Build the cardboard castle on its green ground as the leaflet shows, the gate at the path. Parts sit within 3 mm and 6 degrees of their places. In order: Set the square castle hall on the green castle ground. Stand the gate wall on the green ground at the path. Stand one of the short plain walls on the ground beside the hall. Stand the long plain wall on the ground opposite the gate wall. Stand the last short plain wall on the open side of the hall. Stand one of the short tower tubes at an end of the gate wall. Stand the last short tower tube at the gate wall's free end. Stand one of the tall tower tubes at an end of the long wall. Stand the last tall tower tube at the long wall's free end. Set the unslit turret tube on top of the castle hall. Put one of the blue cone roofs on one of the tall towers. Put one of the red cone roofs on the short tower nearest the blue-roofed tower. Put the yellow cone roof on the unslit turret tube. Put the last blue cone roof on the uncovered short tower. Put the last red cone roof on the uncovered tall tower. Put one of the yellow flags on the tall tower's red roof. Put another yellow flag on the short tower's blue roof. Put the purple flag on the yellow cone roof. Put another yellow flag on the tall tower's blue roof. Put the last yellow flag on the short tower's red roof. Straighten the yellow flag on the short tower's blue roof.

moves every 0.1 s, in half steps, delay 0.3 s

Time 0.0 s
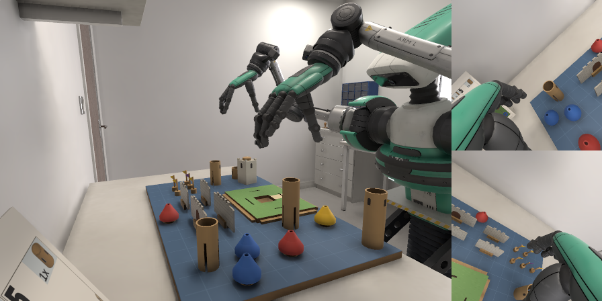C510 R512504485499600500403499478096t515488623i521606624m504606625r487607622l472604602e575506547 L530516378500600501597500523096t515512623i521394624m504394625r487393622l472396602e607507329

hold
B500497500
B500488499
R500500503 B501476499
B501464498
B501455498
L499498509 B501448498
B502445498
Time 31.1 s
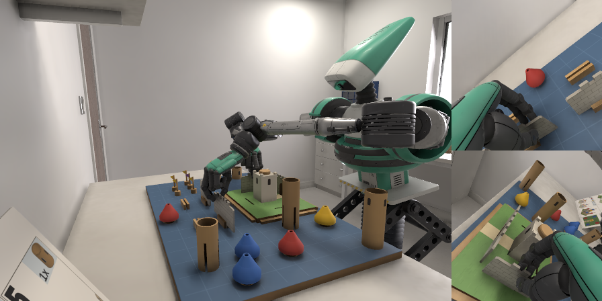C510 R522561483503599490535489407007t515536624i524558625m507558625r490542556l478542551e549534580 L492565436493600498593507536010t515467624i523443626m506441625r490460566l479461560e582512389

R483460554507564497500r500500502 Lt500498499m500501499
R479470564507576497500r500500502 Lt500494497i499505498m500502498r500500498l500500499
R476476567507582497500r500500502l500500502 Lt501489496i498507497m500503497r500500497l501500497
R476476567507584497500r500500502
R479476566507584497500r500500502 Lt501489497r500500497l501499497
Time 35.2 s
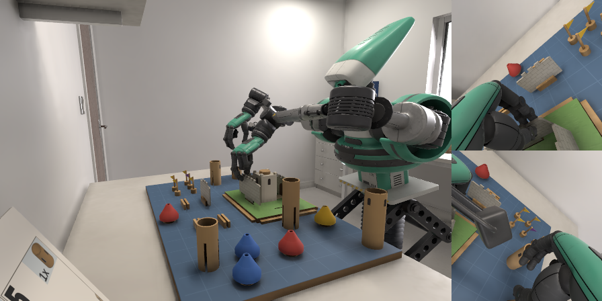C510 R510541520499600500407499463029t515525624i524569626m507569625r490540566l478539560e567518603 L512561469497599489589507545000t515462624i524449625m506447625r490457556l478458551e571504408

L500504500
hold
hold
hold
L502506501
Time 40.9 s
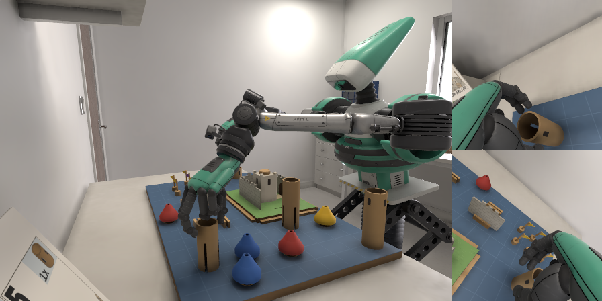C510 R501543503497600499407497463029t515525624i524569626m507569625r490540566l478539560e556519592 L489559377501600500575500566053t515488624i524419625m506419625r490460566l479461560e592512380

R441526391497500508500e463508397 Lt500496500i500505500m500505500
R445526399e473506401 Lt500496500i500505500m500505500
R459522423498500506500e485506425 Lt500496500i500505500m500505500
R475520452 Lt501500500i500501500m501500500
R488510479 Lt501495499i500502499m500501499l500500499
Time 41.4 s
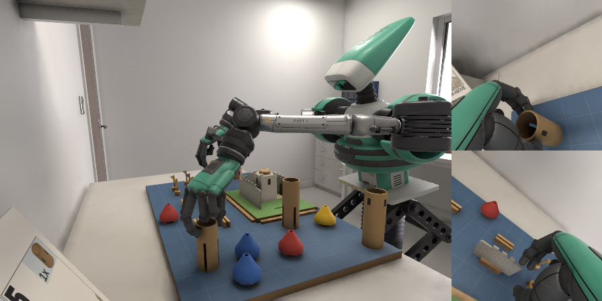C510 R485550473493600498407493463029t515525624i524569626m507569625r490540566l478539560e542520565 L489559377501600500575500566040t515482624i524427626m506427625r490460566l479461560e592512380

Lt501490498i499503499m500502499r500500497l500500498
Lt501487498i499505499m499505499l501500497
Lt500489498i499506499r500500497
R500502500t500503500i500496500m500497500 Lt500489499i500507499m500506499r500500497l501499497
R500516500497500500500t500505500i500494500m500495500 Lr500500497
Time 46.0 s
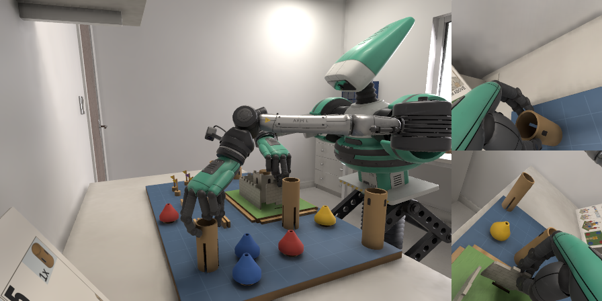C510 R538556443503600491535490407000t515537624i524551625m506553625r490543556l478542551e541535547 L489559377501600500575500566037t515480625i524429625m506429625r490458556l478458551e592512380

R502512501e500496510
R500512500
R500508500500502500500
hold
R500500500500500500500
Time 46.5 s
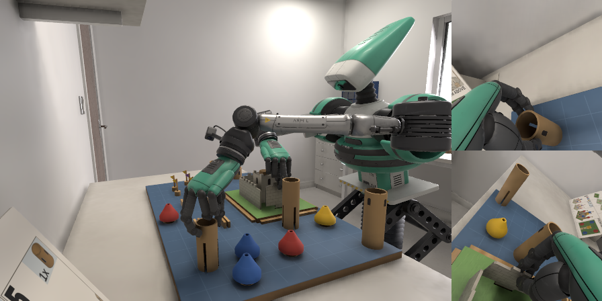C510 R539558443501600491524491403000t515537624i524551625m506553625r490543556l478542551e541535550 L489559377501600500575500566037t515480625i524429625m506429625r490458556l478458551e592512380

hold
hold
R500506500
R500510500500498500500
R500508500
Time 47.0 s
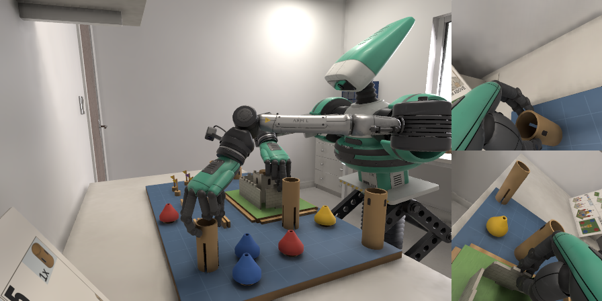C510 R538560443501600491523491403000t515537624i524551625m506553625r490543556l478542551e541536550 L489559377501600500575500566037t515480625i524429625m506429625r490458556l478458551e592512380

hold
hold
Rt502509497i498495498m500497498
R500498503t501503499i499498499m500499499
Rt500499500i500501500m500501500
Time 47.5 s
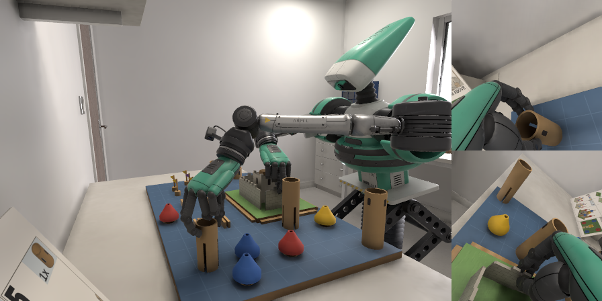C510 R538561442501600491524491403000t515537624i524551626m506553625r490543556l478542551e541536550 L489559377501600500575500566037t515480625i524429625m506429625r490458556l478458551e592512380

R500498500t500499500i500501500m500501500
Rt500498500i500502500m500502500
R500494500t500498500i500502500m500503500
R500476500t500495500i500507500m500506500r500499501l500499501
R502460501t500491500i500514500m500510500r500499502l500500503
R503452500t501493500i500512500r500500505l500499504
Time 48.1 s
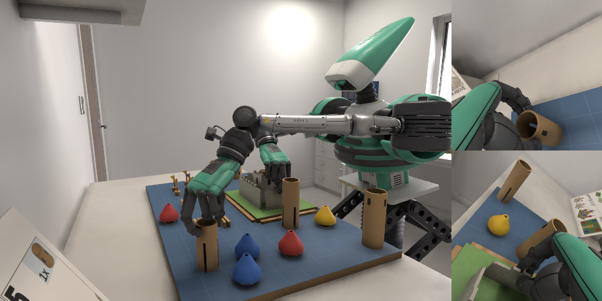C510 R538561443501600491524491403004t515535625i524553626m507555625r490543556l478542551e541536550 L489559377501600500575500566037t515480625i524429625m506429625r490458556l478458551e592512380

R501456498r500499504l501498506
R500472500t500499500r500498507
R500490500i499500500r500499505l501499502
Rr500499504l500500502
Rr500500502
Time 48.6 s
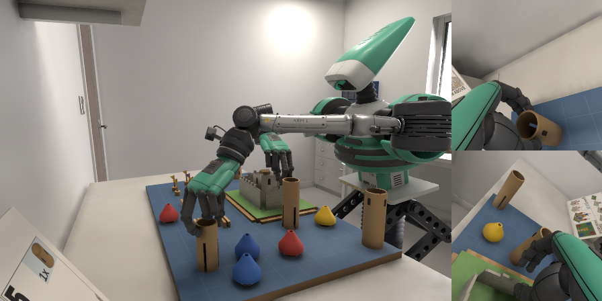C510 R538552443501600491524491403024t515527624i524566626m507565625r490542560l478541555e540532548 L489559377501600500575500566037t515480625i524429625m506429625r490458556l478458551e592512380

R502496501t500498500i500503500m500503501 L502496501
R498482506502502501500t500492500i500508500m500508501l501500501 L502478501
R489466515503508500500t500487500i500513500m500514500 L506456505500506500500
R473460540501522498500t500483500i500516500m500517500l501499501 L519432521500522500500
R456464567502536497500t500485500i500514500m500515500e503476564 L535416540500540500500e541472478
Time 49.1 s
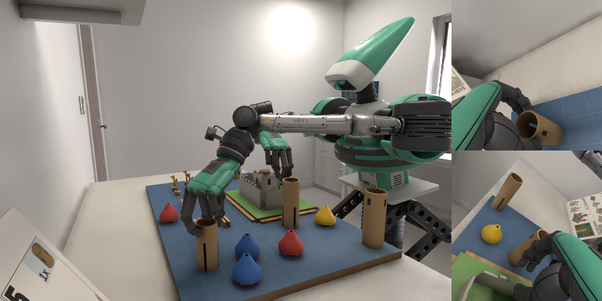C510 R538550443501600491524491403025t515527625i523566626m507566625r490540566l478540559e540532548 L489559377501600500575500566037t515480625i524429625m506429625r490458556l478458551e592512380

R442478587504548498500m500509500e509478583 L554416561500560500500e557476469
R436494595504552498500e517488586 L568428574500576500500
R432504597504554498500e524494586 L573444580500584500500
R431508598504554498500 L575452581501588498500
R431508598504554498500 L573460583501588498500
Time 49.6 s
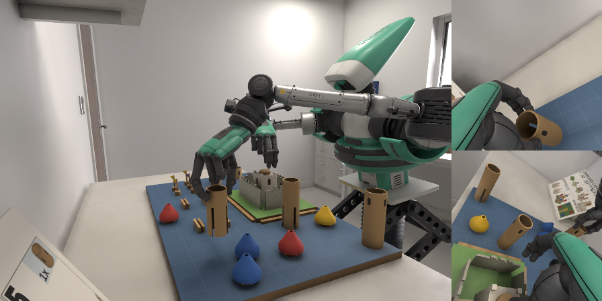C510 R529542456500600493499493400065t515507625i524586626m507587626r490540566l479539560e541526560 L496542385500600500591500542037t515480625i524429625m506429625r490458556l478458551e600507375

R431508598506554499500 L575462584501588498500
R432508597506554499500 L575462584501588498500
R432508597506554499500 L575464584501588498500e501496498
R434508598504554501500 L575466584502588497500e492494504
R435508596504554501500 L575470584502588497500e480494508
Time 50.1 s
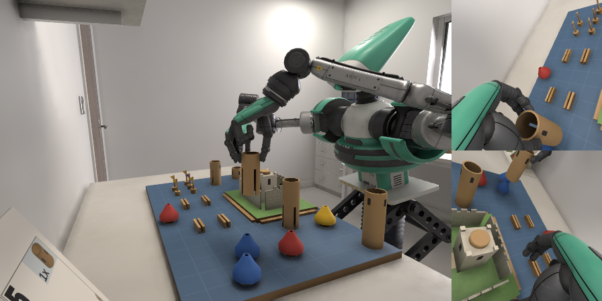C510 R511544482499600496451496413067t515505625i524587626m507588625r490540566l479539560e548525581 L516529407500600499594500465037t515480625i524429625m506429625r490458556l478458551e612508370

R437508590504550501500 L574478586501588498500e472498512
R441508581504546501500 L574488586501586498500e464498516
R457510560502534501500 L573506583502586497500e460502518
R475512538502520501500 L573528580502584497500e460510518
R491510516502508501500 L558558567501570498500e465522514
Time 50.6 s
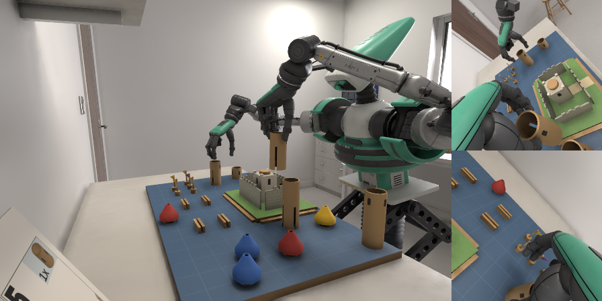C510 R493546509499600499415499447067t515505625i524587626m507588625r490540566l479539560e555524592 L536520429499600499540500408037t515480625i524429625m506429625r490458556l478458551e609507371

R498502503 L542580548501550498500e477528508
L524572525502528497500e493526500
L509548509501510498500
L502526501t502488498r500499500
L502514501
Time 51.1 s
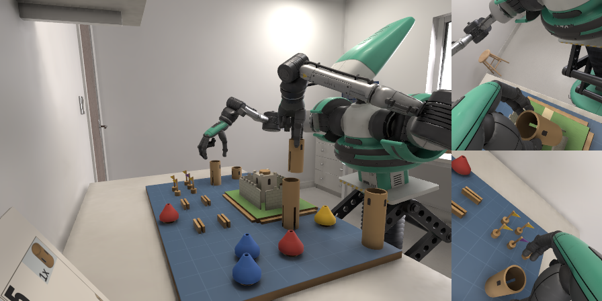C510 R486549518499600500407499463067t515505625i524587626m507588625r490540566l479539560e557524594 L552531448500600500474500403037t515480625i524429625m506429625r490458556l478458551e601510374

hold
hold
hold
R500516500500502500500t500504500i500496500m500495500 L502504501498500499500
R500532500 L503508500
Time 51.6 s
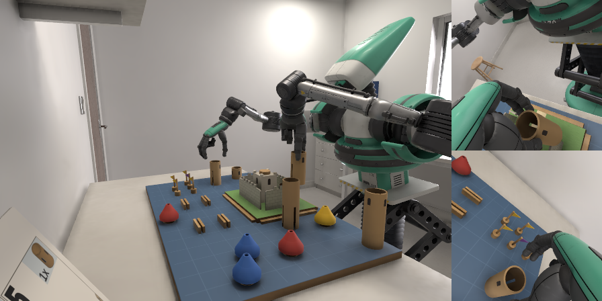C510 R486548518498600500407499463067t515505625i524587626m507588625r490540566l479539560e557524594 L553538449500600501470501405037t516480625i524428625m506429625r490457556l478458551e601513374

R500540500t500504500i500496500m500495500 L502508501498502499500
R500534500t500504500i500496500m500495500 L500506500
R500522500t500504500i500495500m500495500 L500508500
Rt500504500m500495500 L501508498
Rt500504500i500495500m500495500 L503506500
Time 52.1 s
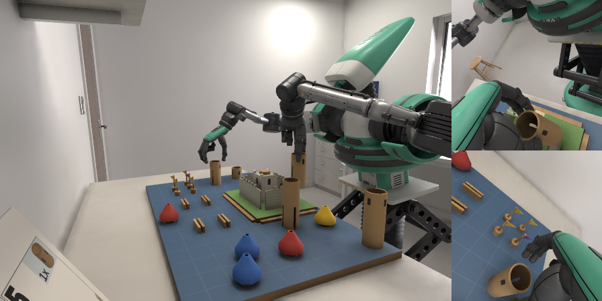C510 R486554518498600500407499464060t515509625i524583626m507583625r490540566l479539560e558526594 L553540449501600500470500405037t516480625i524428625m506429625r490457556l478458551e601513374

Rt500504500i500495500m500495500 L502502501
Rt500504500i500494500m500495500
Rt500504500i500494500m500495500
Rt500504500i500494500m500495500
Rt500505500i500494500m500495500
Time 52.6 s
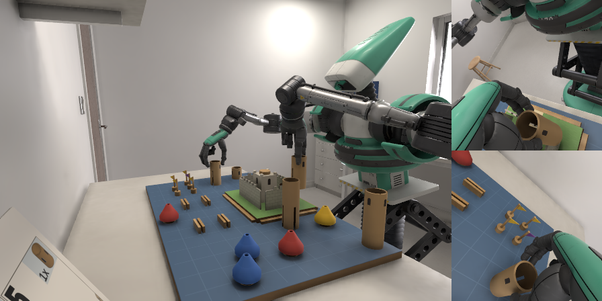C510 R486557518498600500407499464047t515514625i523576626m507576625r490540566l479539560e558527595 L553541449501600500469500405037t516480625i524428625m506429625r490457556l478458551e601514374

Rt500502500i500498500m500499500
Rt501507499i500497499m500498499r500500499l500500499
Rt501511498i499496498m500496498r500500497l500500497 L500502500t500488498
Rt501513498i499494499m500495498l501500497 L500512500
Ri499494499r500500497 L501524498
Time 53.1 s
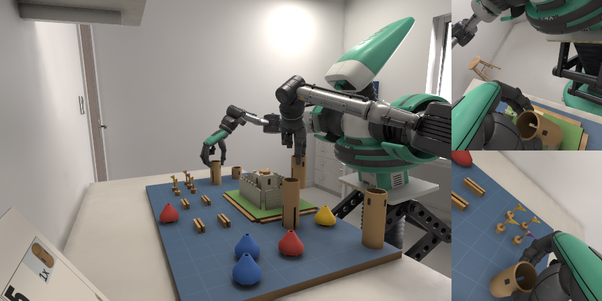C510 R486557518498600500407499464039t515516625i524570626m507571626r490540566l479539560e558527594 L553541449501600500469500405037t516480625i524428625m506429625r490457556l478458551e601514374

Rt501513498i499492499m499493498r500500497l501501497 L501534498
L501540498
Rr500500497 L501540498
Rr500500497l500500498 L500538500
L500528500
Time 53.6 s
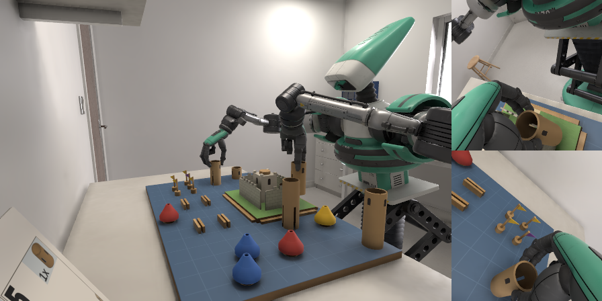C510 R486557518498600500407499464037t515518624i524570626m506570625r490540562l479539556e558527594 L554547449501600500469500405037t515480625i524429625m506429625r490457556l478458551e602516373

Rm500495499r500501497l500500498 L500518500
hold
hold
Rr499501499l500501499
hold
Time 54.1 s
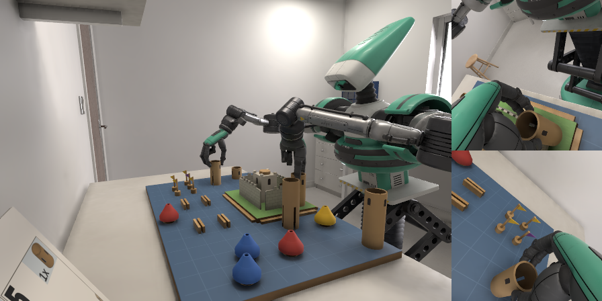C510 R486557518498600500407499464037t515518625i523570626m506570625r490540558l479540553e558527594 L553555449501600499469500405037t515480625i524429625m506429625r490457556l478458551e603520373

R500496500 Lt501491498i500505499m500503499
R503480500498498499500t500513498r500502499l500501499 Lt500497500i500502500m500501500
R509462494498496499500 Lt500501500i500499500m500499500
R530444482500486500500e499478502 L500496500t500501500i500498500m500499500
R556434467500472500500 L501494498t500501500i500498500m500498500e500492500
R579440456500460500500 L503478500t500502500i500498500m500498500e500486500
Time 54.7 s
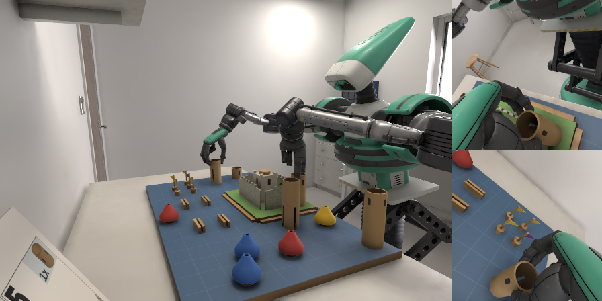C510 R486554518499600500407499463037t515518624i523570626m506570626r490542556l478541551e558527594 L553555449501600499469500405038t515481625i524428626m506428625r490457556l478458551e603520373

R592452448500454500500 L505462496500496500500t500505500i500494500m500494500r500501501l500501501e503486500
R600460444500452500500 L516450472500482500500t500510500i500489500m500489500r500500503l500500503e536484484
R601466442500450500500 L531450441500468500500t500511500i500488500m500487500r500501504l500501504e578488467
R603468439498448499500 L544462411500454500500t500508500m500491500r500503504l501502506e617494461
R602470438498450499500 L552478397500446500500r500502506
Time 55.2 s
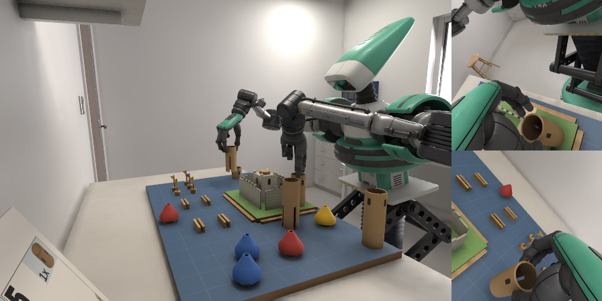C510 R505540507498600500423498436037t514518624i523570626m506570626r490543556l478542551e558522595 L554549448501600499472500404047t515485625i524423626m507423625r490458556l478458551e603517372

R595478443500452500500 L556482392500442500500l500501502
R585490451501456498500 L555486394500442500500r500500504l500500502
R555506468500472497500 L555486394500442500500
R526518484498486499500 L555488394498442499500
R511518495 L552494401498446499500r500500501e611516534
